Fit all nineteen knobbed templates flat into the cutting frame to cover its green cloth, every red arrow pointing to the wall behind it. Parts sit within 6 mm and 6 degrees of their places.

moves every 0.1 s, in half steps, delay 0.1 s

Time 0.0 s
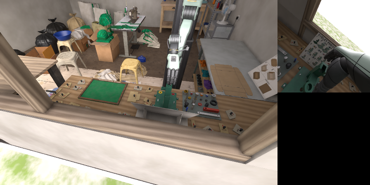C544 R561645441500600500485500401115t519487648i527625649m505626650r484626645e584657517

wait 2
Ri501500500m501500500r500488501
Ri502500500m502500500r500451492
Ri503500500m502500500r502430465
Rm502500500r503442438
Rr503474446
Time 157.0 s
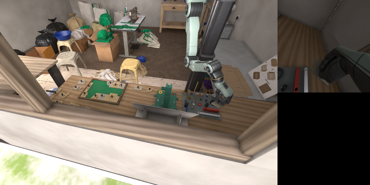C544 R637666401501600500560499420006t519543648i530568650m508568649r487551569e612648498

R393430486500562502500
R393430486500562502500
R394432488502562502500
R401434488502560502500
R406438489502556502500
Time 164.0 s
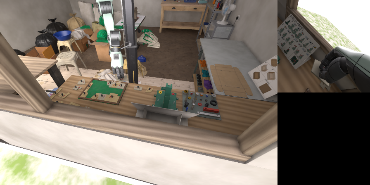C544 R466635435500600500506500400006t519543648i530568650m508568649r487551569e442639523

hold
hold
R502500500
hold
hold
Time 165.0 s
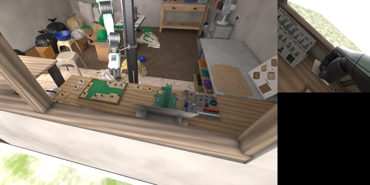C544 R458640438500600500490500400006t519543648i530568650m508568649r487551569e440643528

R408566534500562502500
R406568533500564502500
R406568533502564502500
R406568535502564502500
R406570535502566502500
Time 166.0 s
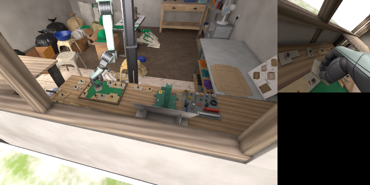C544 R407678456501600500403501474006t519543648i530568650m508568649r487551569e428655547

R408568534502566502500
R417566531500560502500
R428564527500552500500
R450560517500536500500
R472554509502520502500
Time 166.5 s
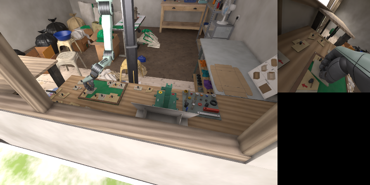C544 R383696465501600500405501532006t519543648i530568650m508568649r487551569e420653544

R491546504502508502500
R498536502
R500520502
R500504500498500500500
R500498500
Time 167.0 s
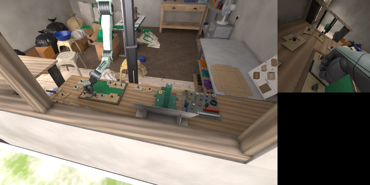C544 R380708466500600501409499541006t519543648i530568650m508568649r487551569e419653543

hold
R500500500502500500500
R501498496509500506500
R501498494514500511500
R503504494511500508500
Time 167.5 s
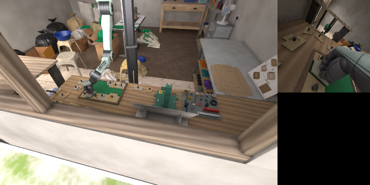C544 R379708466498600503409497541006t519543648i530568650m508568649r487551569e419652541

R502508498
R500506500
R498506500
R499502496
R501500494
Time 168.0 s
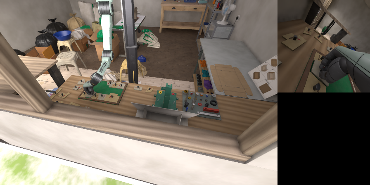C544 R379709466494600508409492541006t519543648i530568650m508568649r487551569e420650538

R501502496496500497500
R500504502491500494500
R497504506489500492500
R497504506489500492500
R498502502493500497500
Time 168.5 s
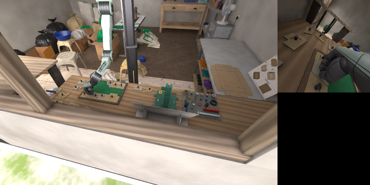C544 R379710465498600503409497541006t519543648i530568650m508568650r487551569e419652540

R498502502
R498502500
R498502500
hold
hold
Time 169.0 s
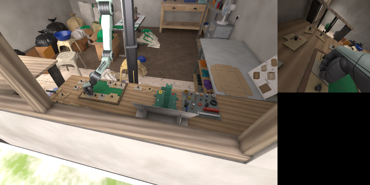C544 R379711465500600499409500541006t519543648i530568650m508568650r487551569e419653542

hold
Rt500503499i500498500m500499500
Rt500501500i500499500m500499500
Rt500499500i500501500m500501500
Rt500499500
Rt500499500i500502500m500502500
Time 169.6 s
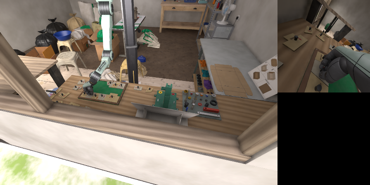C544 R379711465500600499409500541007t519542649i531569650m508569650r487551569e419652542

Rt500499500
Rt500498500i500502500m500502500
hold
Rt500499500i500502500m500502500r500499504
Rr500499506
R500492500t500498500i500503500m500503500r500499507
R500476500502500500500t500495500i500506500m500506500r500499506
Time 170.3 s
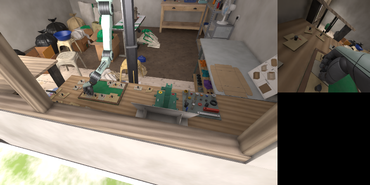C544 R379711465500600499409500541014t519539649i531572650m508573650r487550574e419652542

R500462498502498500500r500499504
R500458490500494500500r500499503
R499464473500486500500
R497474449500476500500
R498486426502464500500
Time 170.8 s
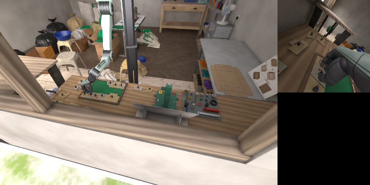C544 R379701461500600500406500534024t519535648i531578650m508578650r487548580e419652540

R495496406500454500500
R496500393498450500500
R496500391498448500500
R494500399498450500500
R494500411498458500500
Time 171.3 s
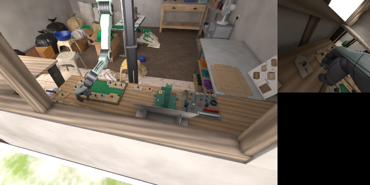C544 R378700434500600501401500489024t519535648i531578650m508578650r487548580e417643527

R497502430496468499500
R499500451496476499500
R499500471498486500500
R498500487498494500500
hold
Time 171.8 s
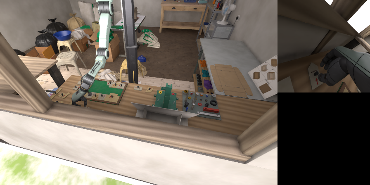C544 R377700419500600501406501467024t519535648i531578650m508578650r487548580e415635518

hold
R502500500498500502500
hold
hold
R500516500t501500500
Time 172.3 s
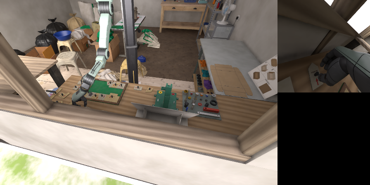C544 R377701419499600500406500466024t519535648i531578650m508578650r487548580e415636518

R502532500t501504499i500498499m500498499r500500499
R502542500t500501500i500498500m500499500r500501500
R500542498t500501500i500499500r500501500
R500536500t500504500i500498500m500498500r500500498
R500524500t500505499i500498499m500497499r500500496
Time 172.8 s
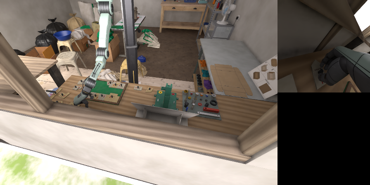C544 R377710419500600501406500466021t520536648i531577650m508577650r487549579e415634516

R500512500t500499500i500499500m500499500r500499501
Rt500497501
Rr500500503
Rm500499500
Rt500504500i500496500m500495500
Rt500505500
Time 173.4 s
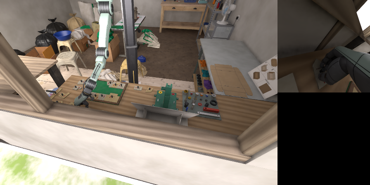C544 R377712418500600500406500466019t520537649i531575650m508575650r487548580e415633515

Rt500505500i500495500m500495500
Rt500505500i500495500m500495500
R500502502t500505500i500495500m500495500
Rt500500499i500499500m500495500
Rt500503499i500498500m500500499
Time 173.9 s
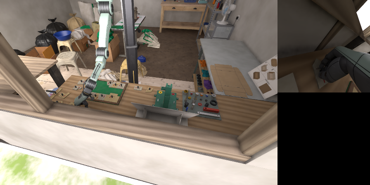C544 R377712419500600500406500466007t520542649i531569650m508568650r487548580e415633516

Rt500507498i499497499m500499499r500500498
Rt500509498i499496499m500499499r500500496
Rt500508498i499496498
Rm500498499r500500496
Rr500500497
